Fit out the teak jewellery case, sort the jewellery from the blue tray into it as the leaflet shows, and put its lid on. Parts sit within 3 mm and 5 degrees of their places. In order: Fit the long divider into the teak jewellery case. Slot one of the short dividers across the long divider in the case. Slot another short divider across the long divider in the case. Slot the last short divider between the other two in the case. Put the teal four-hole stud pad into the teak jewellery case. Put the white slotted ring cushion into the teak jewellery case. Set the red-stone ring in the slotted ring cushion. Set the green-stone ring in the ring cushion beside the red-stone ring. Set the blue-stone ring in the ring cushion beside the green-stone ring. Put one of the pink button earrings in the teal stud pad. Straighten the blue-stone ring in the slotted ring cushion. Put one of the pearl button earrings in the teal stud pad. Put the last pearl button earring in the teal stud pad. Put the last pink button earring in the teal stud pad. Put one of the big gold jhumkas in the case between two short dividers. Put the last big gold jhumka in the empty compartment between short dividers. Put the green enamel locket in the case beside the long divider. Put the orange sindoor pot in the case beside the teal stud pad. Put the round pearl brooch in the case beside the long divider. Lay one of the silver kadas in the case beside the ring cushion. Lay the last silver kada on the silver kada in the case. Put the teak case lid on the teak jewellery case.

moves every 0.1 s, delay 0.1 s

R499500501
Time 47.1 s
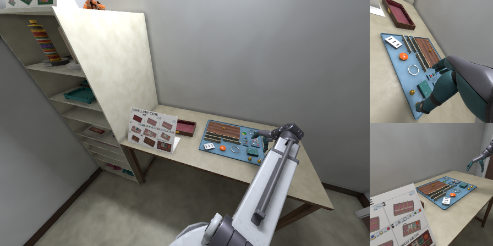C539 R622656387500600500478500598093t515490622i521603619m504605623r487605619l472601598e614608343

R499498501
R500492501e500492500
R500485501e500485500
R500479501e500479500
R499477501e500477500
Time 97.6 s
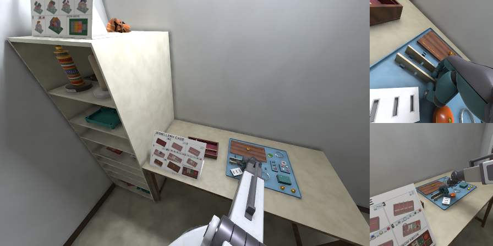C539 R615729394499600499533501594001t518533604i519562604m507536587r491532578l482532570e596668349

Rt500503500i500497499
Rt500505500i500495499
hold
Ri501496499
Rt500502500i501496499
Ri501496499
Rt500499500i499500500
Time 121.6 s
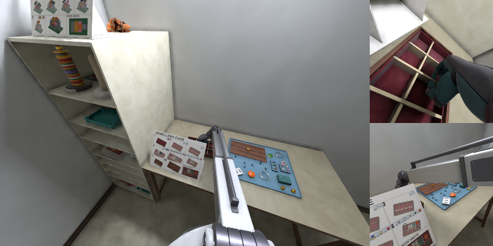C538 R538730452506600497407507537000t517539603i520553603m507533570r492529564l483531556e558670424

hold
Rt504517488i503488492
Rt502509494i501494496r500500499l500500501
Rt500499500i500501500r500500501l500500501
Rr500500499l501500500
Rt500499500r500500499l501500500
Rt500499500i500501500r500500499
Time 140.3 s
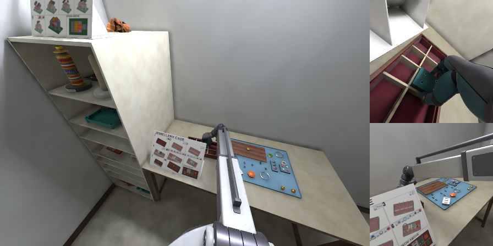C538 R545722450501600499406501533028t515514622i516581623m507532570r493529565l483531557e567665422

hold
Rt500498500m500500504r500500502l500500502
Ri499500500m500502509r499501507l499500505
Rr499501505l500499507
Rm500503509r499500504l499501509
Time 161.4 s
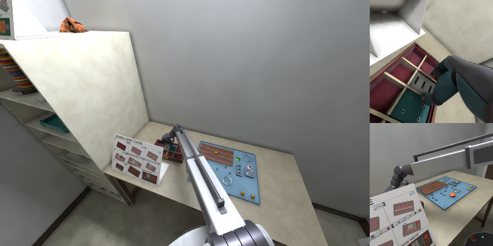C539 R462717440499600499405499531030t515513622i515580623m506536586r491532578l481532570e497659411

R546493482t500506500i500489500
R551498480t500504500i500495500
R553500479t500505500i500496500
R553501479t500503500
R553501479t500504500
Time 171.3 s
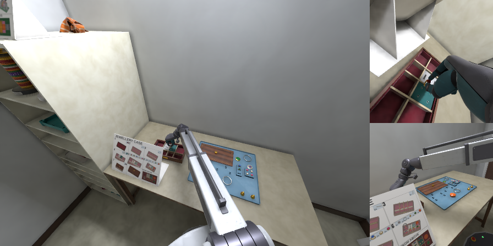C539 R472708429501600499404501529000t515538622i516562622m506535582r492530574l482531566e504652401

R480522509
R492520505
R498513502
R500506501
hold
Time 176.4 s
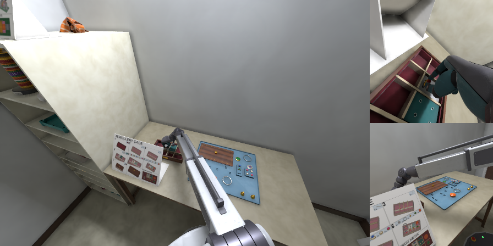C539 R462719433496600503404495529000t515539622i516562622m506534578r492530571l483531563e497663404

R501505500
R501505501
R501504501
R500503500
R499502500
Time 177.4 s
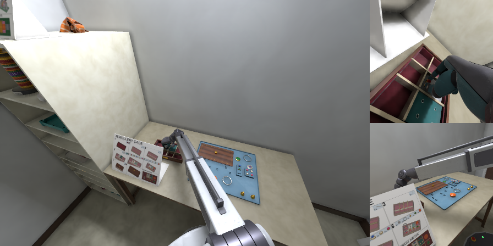C539 R461722434496600503404495529000t515539622i516562622m506534578r492530571l483531563e497665405

R501500500
Rt502504499i500495499l501500500
Rt501503499i500496499
Rt500501500i500499500r500500499l501500500
Rt499500500i500501500r500500501l500500501
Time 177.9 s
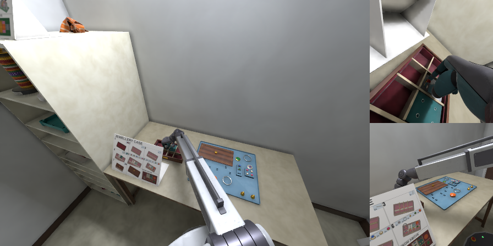C539 R461722434496600503404495529000t516538622i516562622m506534578r492530571l483531563e497665405

Rt499499500r500500501
Ri500501500r499500500
Rr500500499
hold
hold
hold
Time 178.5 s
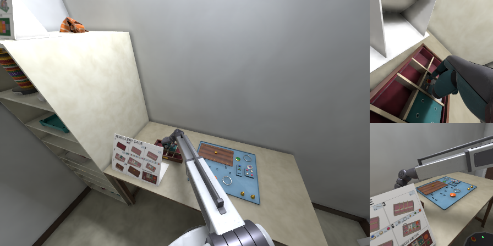C539 R461722433496600503404495529000t515537622i516564622m506534578r492530571l482531564e497665405

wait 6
R501491500t500499500i500501500
R503482499
R513476496t500495500i500502500m500501504r500500503l500501502
R526476493t500494500m500502506r499501503l500500504
R540485489m500502507l500500504
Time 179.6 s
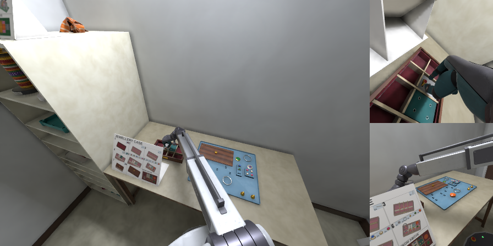C539 R465714432496600503404495529000t515535622i516565623m506534580r492530573l482531565e499660403

R550494486i500499500r499501503l500500504
R554499484499501499500m500501503
R554501484r500500502
R555501484r500500502l501501502
R555501484m500500501
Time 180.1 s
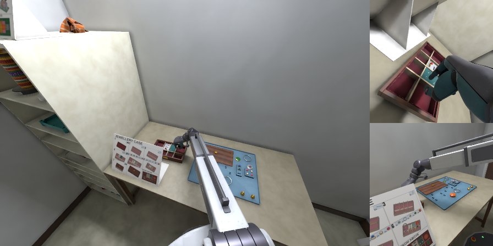C539 R488712425496600503405495530005t515531622i516565623m506536586r491531577l482531569e521656394

R554501484499501499500
R554501485l500501501
R554501484
R554501484499500499500
R554501484499500498500
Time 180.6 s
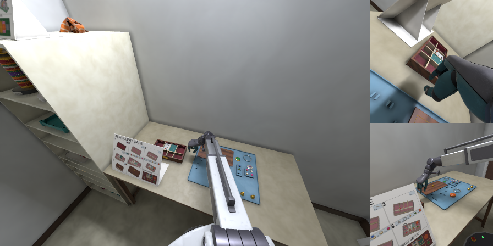C539 R520712414496600503405495531005t515531622i516565623m506536587r491531579l482532570e545656385

R554501485
R555501485499501499500
R554501485499501499500
R554501484
R554501484499500498500
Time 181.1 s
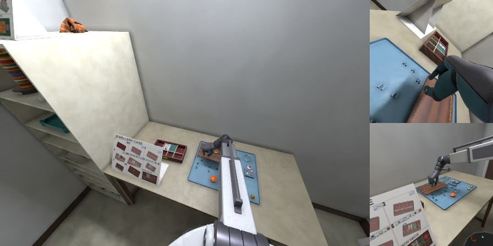C539 R549712405497600502405496532005t515531622i516565623m506536587r491531579l482532570e568655377

R555501484
R554501485498501499500
R554501485
R554501485
R555501485499500498500
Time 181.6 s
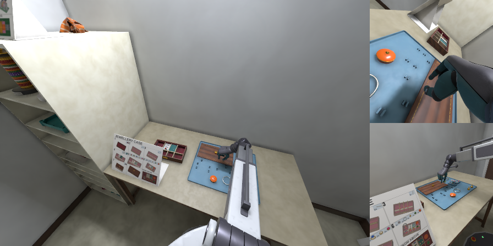C539 R577712396498600501406497533005t515531622i516565623m506536587r491531579l482532570e592655369

R554501485
R554502484
R552505485499501499500
R542512489
R529518493
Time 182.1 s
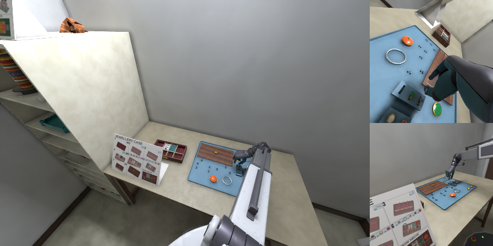C539 R605713387499600501406498534005t515531622i516565623m506536587r491531579l482532570e616656362

R517516496
R509510498
hold
hold
hold
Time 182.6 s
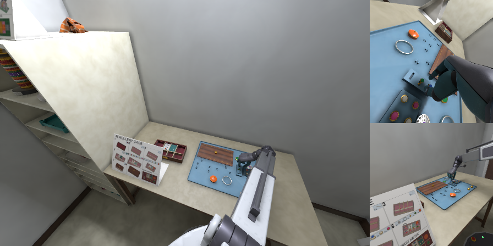C539 R612719385499600501406499534005t515531622i516565623m506536587r491531579l482532570e624661361

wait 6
R499501501
hold
hold
R499500501
hold
R499500500
R497502497500500499500
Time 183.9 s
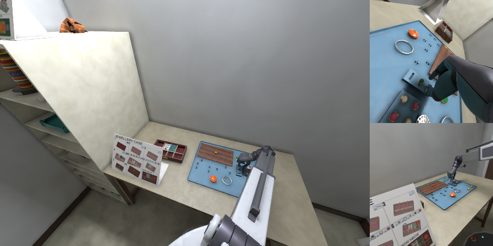C539 R611719385499600501406499534005t515531622i516565623m506536587r491531579l482532570e623661361

R495505494
R496509494
R497511496
R498510499
R499507500
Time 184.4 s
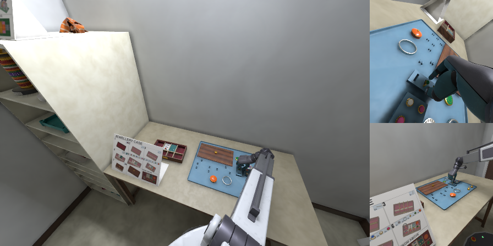C539 R610723382500600501406500534005t515531622i516565623m506536587r491531579l482532570e621664359

R500503501
hold
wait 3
Rt500504500i500497499
Rt500505500i500495499
Rt500505500i500497500
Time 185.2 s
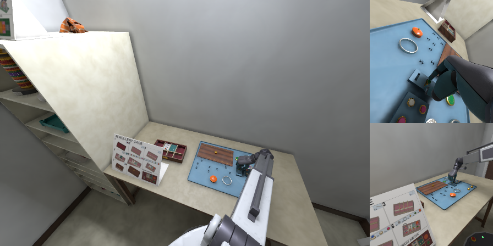C539 R610724382500600501406500534004t515531622i516564622m506536587r491531579l482532570e621666359

Rt500504500i500502501
Rt500504500i500502501
Rt500504500i500498500
Rt500505500i500495499
Rt500501500i500499500
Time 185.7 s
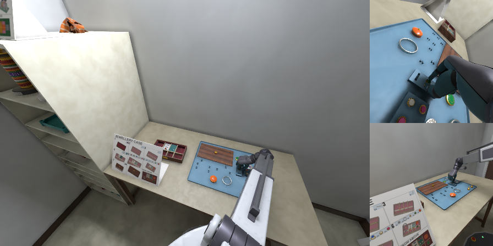C539 R610724382500600501406500534000t515538622i516563622m506536587r491531579l482532570e621666359

Rt500504498i500498500m500499498r500500498l501500499
Rm500499496r500499496l501500498
Ri501496499m500498496l501499497
Rm500499496r500499496
hold
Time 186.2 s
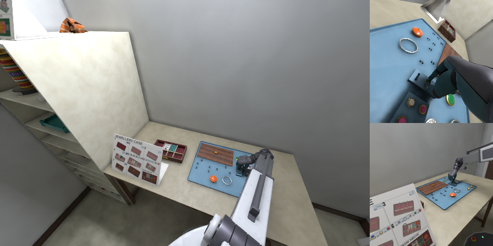C539 R610724382500600501406500534000t515538622i516563622m506536584r491531576l482532568e621666359

Rm500499498r500500497l501500499
hold
R499498501
R499495501
R499486501
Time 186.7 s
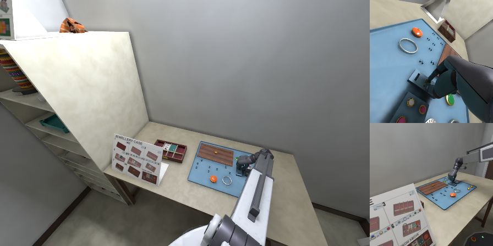C539 R610724382500600501406500534000t515538622i516562622m506535582r492530574l483531566e621665359

R498475501
R489469504
R474469510
R460477516
R451490519
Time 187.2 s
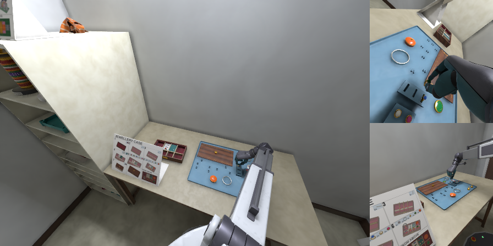C539 R605711384500600501406500534000t515538622i516562622m506534582r492530574l483531566e616654360

R448498520
R447500521500499501500
R447500521
R448500520
R447501520t502504499i500497500
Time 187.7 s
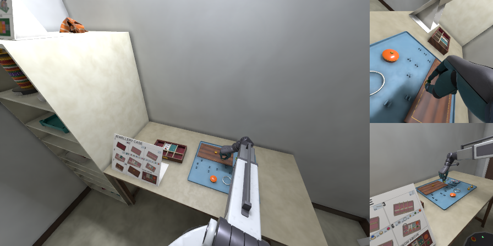C539 R578708395500600500406500533000t515538622i516562622m506534582r492530574l483531566e593652368

R447501521501499500500
R447500521
R448500521
R447500521
R447500521500499501500
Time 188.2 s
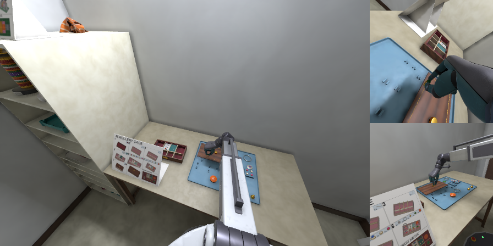C539 R547709407501600500405501532000t516538622i516562622m506534582r492530574l483531566e570652377

R447501521t499504499
R447501521
R448500521501500501500
R448500521
R447501521501499501500
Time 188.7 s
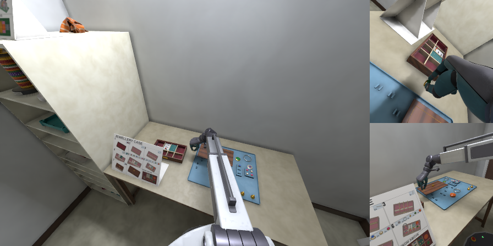C539 R519708418501600500405501531000t515538622i516562622m506534582r492530574l483531566e546652388

R447501521
R448500520
R448500521501500501500
R448500521
R448500521501499501500
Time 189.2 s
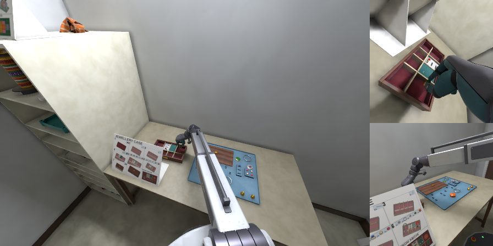C539 R491708429501600500405500530000t515538622i516562622m506534582r492530574l483531566e523652399

R448501521
R448503521
R457509518
R472519512
R486522506
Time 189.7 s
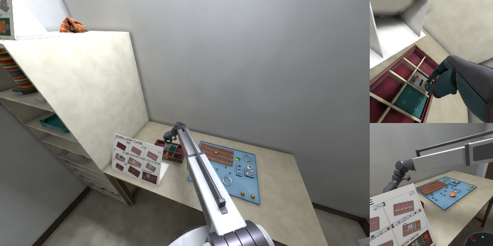C539 R465711439500600501404500529000t515538622i516562622m506534582r492530574l483531566e500654410

R496516503
R500509501
hold
hold
R500500501
hold
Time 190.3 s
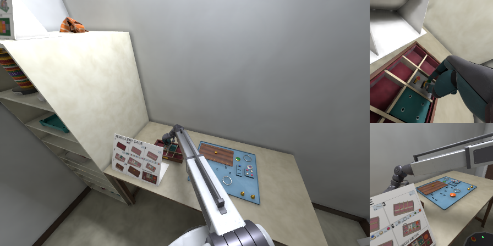C539 R463717440500600501404500529000t515538622i516562622m506534582r492530574l483531566e496660411

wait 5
R502499500
hold
hold
hold
R501501500501499502500t500506498i500496499m500500499r500499498l501500500
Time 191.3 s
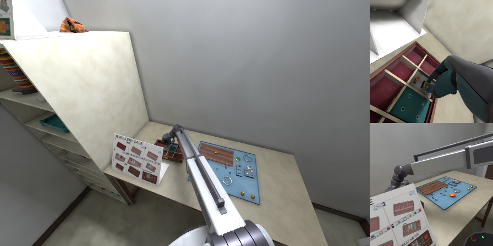C539 R463717440500600501404499529000t515538622i516562622m506534582r492530574l483531566e497660411

R502503499502500505500m500500498r500499497l501500499
R503504498502500506500i501495499m500499497
R502503499r500500497l501500499
R501503500r500500497
R501504500l501500499
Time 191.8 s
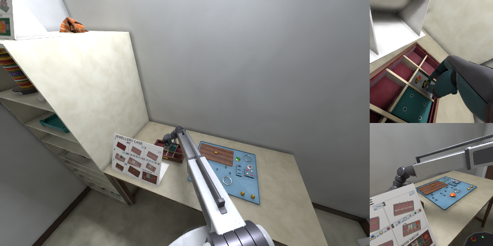C539 R463718439494600504404493528000t515539622i516562622m506534580r492530572l483531564e499663410

R501505500
R501505501
R501504501
R501503500
R500502500
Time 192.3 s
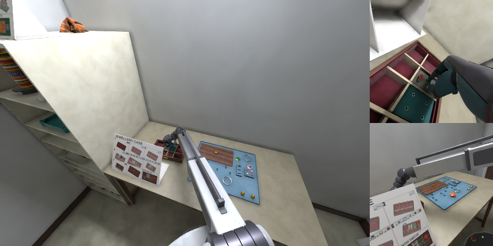C539 R464721439494600504404493528000t515539622i516562622m506534579r492530571l483531563e500665410

R499501501
hold
hold
R501500500
hold
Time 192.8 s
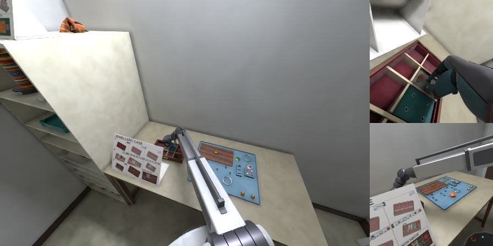C539 R463721439494600504404493528000t515539622i516562622m506534579r492530571l483531563e499666410

hold
hold
Rt500502499i500497499r500500499
Rt501500500i500501500r500500499l500500499
Rt500499500r499500500l499500500
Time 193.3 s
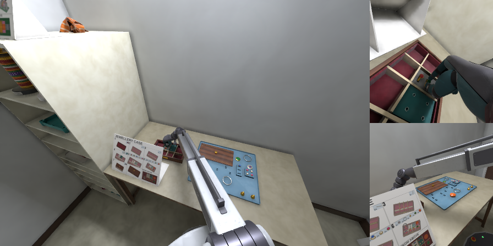C539 R463722439494600504404493528000t515538622i516562622m506534579r492530571l483531563e499666410

Rr499500500l500500501
Rt500499500i500501500r500500501l500500501
Rr501500500
hold
Rt500499500m500501502r500500501l501500501
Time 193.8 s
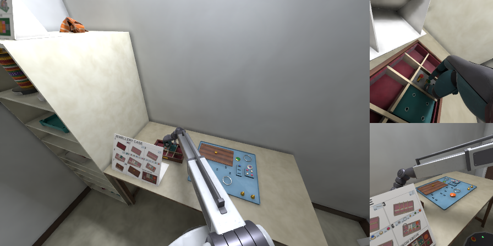C539 R463722439494600504404493528000t515537622i516564622m506534579r492530571l482531563e499666410

Rt500495500i499501501m500501503r499501503l500501502
R501495500t500494500i499502501m500501505
R501487500m500501505r499501503l500501502
R508480498i500499500m500501503r500501503l500501503
R520476495500501500500m500502503r500501503
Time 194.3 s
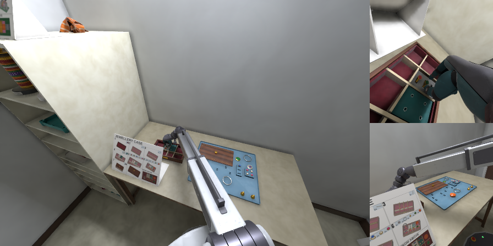C539 R464718439494600504404493528004t515531622i515566623m506535584r491531574l482532565e500664410

R534480490
R546490487r500500502l500500504
R552498485499500499500
R554501485
R555501484499501499500
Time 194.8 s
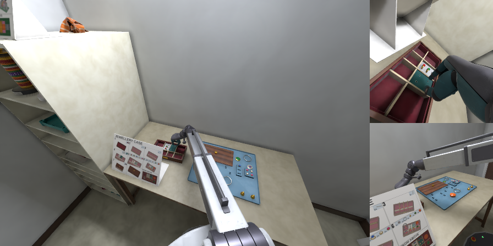C539 R485711433494600504405493530005t515531622i515564623m506536586r491531578l482532570e516657403

R555500485499501499500
R555500485
R555501485499500498500
R554501484
R554501484
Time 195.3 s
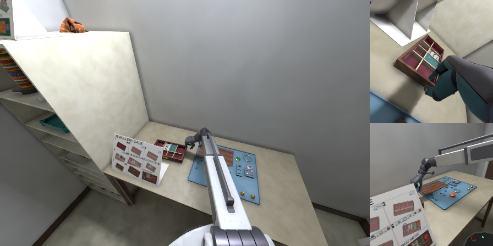C539 R514711423495600503405495531005t515531622i515564623m506536586r491531579l482532570e540656394

R554501485499501499500
R554501485
R554501485
R555501485499500498500
R554501485498501498500
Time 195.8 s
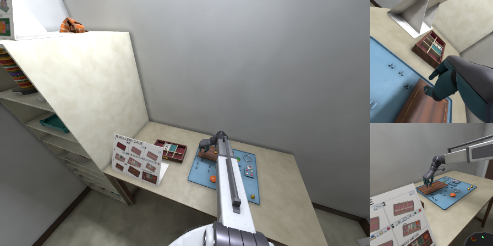C539 R543711414496600503405495532005t515531622i515564623m506536586r491531579l482532570e564655385

R554501484
R555501485
R555501485499500498500
R554501485
R554501485
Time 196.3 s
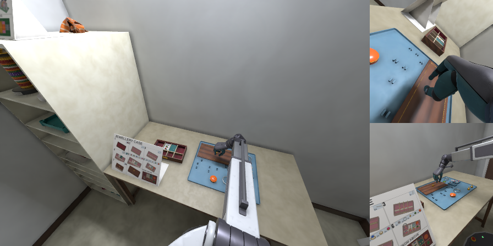C539 R569711406497600502406497533005t515531622i515564623m506536586r491531579l482532570e588655378

R554501485499501499500
R555501485498501498500
R554501485
R554502485
R547508487
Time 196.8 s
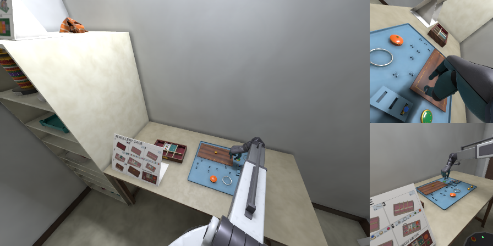C539 R597711397499600501406498534005t515531622i515564623m506536586r491531579l482532570e612655371

R535516491499501499500
R522518495
R512513498
R505507499
R502503500500500499500
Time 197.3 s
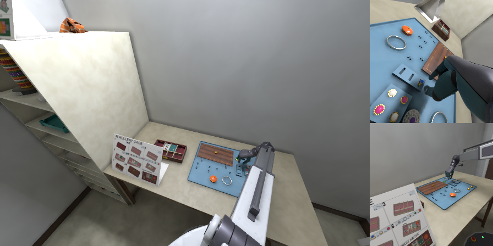C539 R614718392499600500406499535005t515531622i515564623m506536586r491531579l482532570e626661368

hold
hold
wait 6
R498500501
hold
hold
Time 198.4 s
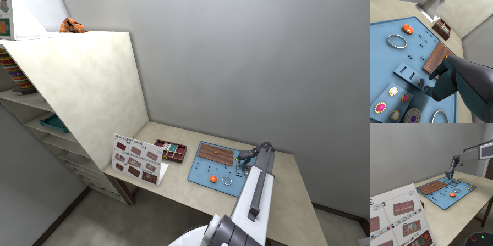C539 R615719392500600500406500535005t515531622i515564623m506536586r491531579l482532570e626661368

hold
R497503497
R494506494
R495509495500500499500
R496512497
